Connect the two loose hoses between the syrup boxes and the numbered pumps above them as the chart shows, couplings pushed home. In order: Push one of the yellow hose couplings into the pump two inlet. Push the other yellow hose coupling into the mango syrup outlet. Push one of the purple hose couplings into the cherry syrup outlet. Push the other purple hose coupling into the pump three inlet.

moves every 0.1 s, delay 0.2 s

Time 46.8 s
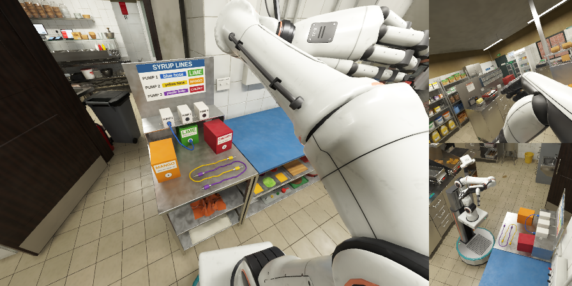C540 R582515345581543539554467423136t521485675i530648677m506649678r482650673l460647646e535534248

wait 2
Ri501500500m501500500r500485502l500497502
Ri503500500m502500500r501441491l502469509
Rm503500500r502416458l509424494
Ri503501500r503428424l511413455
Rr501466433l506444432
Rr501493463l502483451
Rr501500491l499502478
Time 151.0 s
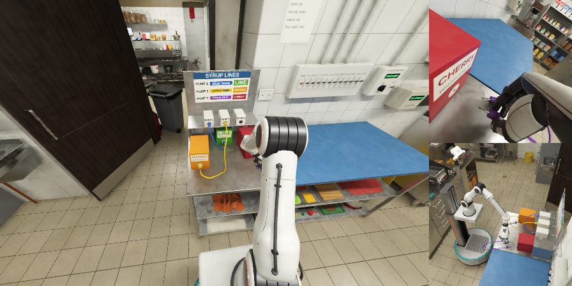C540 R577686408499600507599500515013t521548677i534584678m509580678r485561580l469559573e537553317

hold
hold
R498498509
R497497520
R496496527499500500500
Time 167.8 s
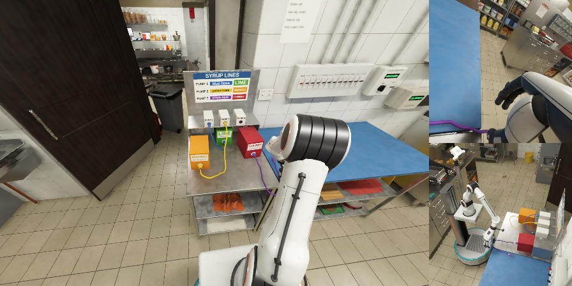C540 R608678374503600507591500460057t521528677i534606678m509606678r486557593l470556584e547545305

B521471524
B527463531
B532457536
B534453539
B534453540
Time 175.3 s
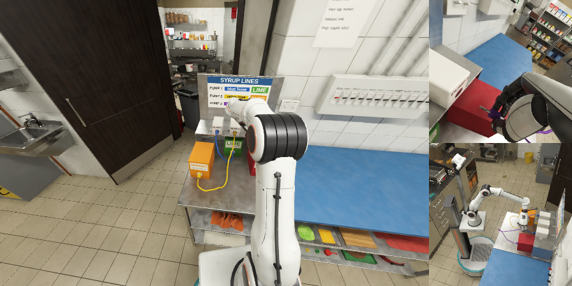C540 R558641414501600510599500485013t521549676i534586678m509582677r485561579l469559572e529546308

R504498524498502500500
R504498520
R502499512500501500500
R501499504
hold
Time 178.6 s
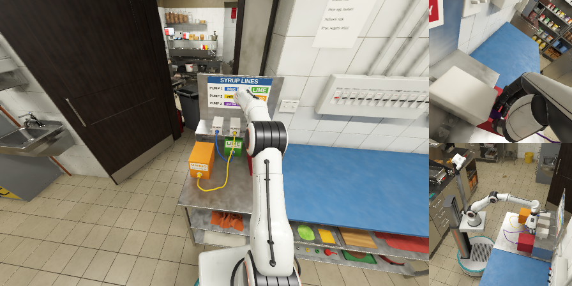C540 R561640433484598507597517481013t519550676i534586678m509582678r485561579l469559572e533562327

R507502506505499526500
R506502506505499525500
R504502505504499521500
R500499504502500503500
R495496504499500483500
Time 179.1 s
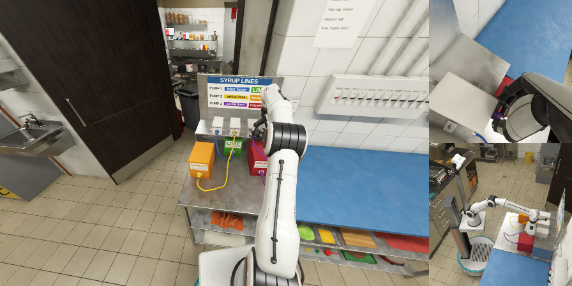C540 R563640435442580513579559483013t519550676i534585678m509582678r485561579l469559572e546563327

R490495505498500472500
R490496505497500470500m499485493
R491497504497499471500
R491498504497499471500
R491499504497500470500
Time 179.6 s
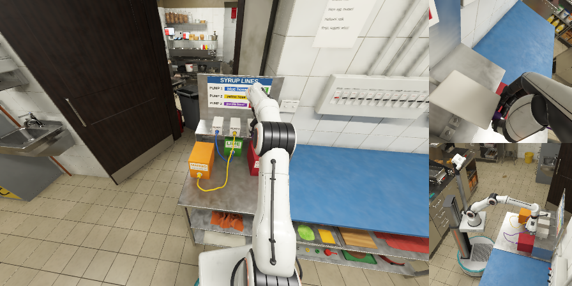C540 R562640435472596509594529481013t519550676i534585678m509582678r485561579l469559572e539562327

R491500504497500469500
R491501504497499470500
R493501504497499475500
R498500503500500493500
R504498502502500513500
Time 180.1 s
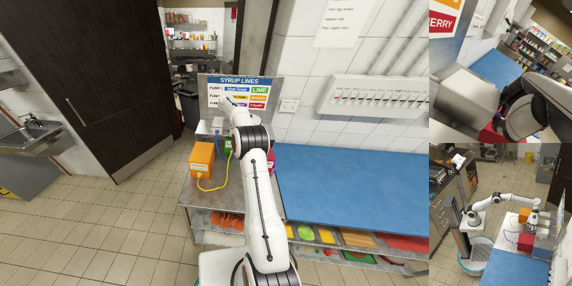C540 R561640436525597502595476482013t520550676i534586678m509582678r485561579l469559572e525569333

R508498501503499524500
R508498502503498526500
R508499502504499526500
R507500502504499527500
R507501502504499527500
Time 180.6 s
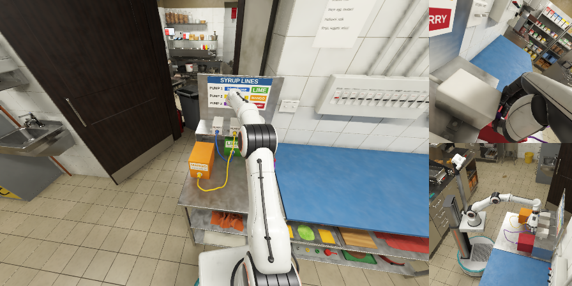C540 R562640436498600505598503481012t519550676i534586678m509582678r485561579l469559572e529567332

R506501503504499526500
R506502503504499526500
R505502503504499522500
R500500504502499504500
R495498505499499484500
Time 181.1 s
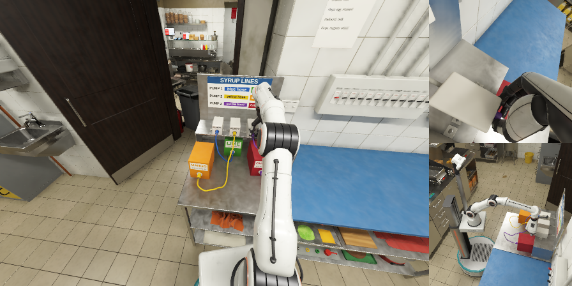C540 R563640436453588511586548482012t519550676i534585678m509582678r485561579l469559572e543564329

R491496506498499475500
R491497506498500474500
R492498506498499473500
R492499507498499474500
R495499507499499482500
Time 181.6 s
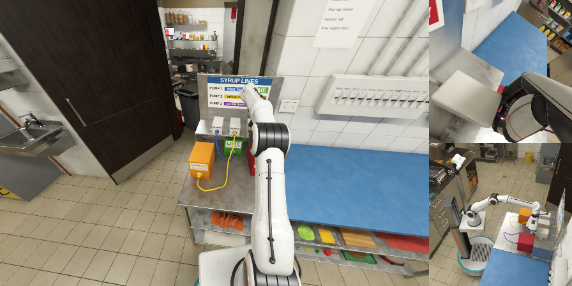C540 R562640436481598508596520480013t519550676i534585678m509582678r485561579l469559572e537564329

R498499506
hold
hold
hold
hold
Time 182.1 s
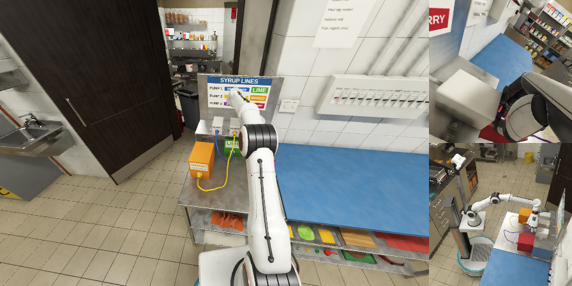C540 R561640437501600506598500480013t519550676i534586678m509582678r485561579l469559572e530567332

hold
hold
R500499503
R499499500
R499499498
R499499497
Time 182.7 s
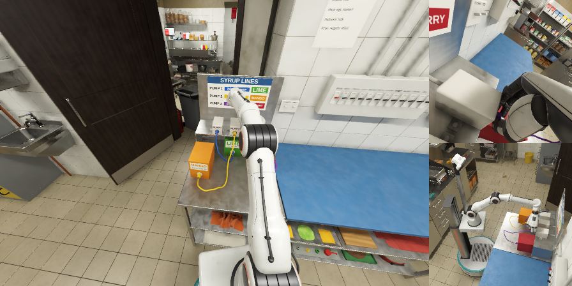C540 R561640436501600506598500480013t519550676i534586678m509582678r485561579l469559572e530566331

R499499497
hold
hold
Rt504527490i497487495m499488494r500500501l500500501
R499498498t502508497i498500498m499502498r501497504l500500504
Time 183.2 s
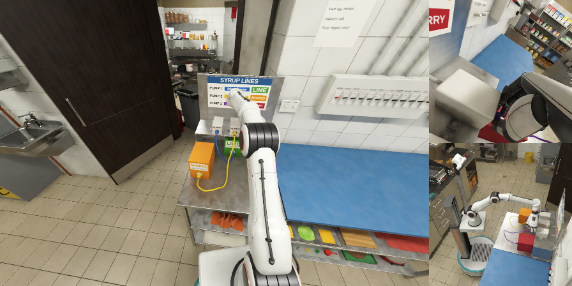C540 R561640435502600506598500481013t520550676i534586678m509582678r485561579l469559572e530564329

Rt501486500i500514500m500517500r500498507l501497509
R500497498t501478500i501517500m500522500r500497512l501496510
R501496498t501474501i500519500m500521501
R501495498t500486501i500509500m500510501r500499506l501499504
R501487493t500496500i499503500m500502500r500500503l501500502
R502476487i500499500
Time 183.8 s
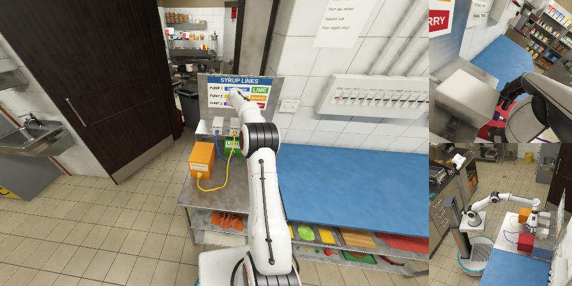C540 R561639435502600506598500481056t522528676i534605678m509605678r486557592l469555583e530564329

R508469476503501499500
R516467467507502498500i500499500
R521471462512503497500
R523477463514504496500
R526482461515505496500
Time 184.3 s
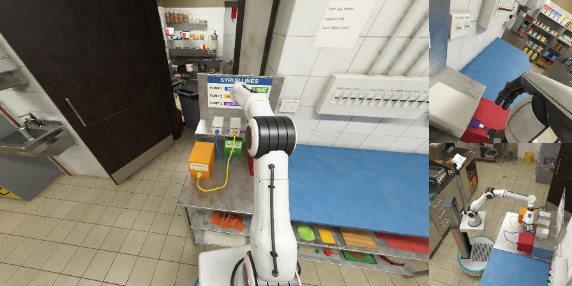C540 R566625424504599514598499480057t522527676i534605678m509605678r486557594l470555585e531552317

R529482459514505496500
R531482457511505496500
R532482458506505496500
R534482461501506497500
R534483463497506499500
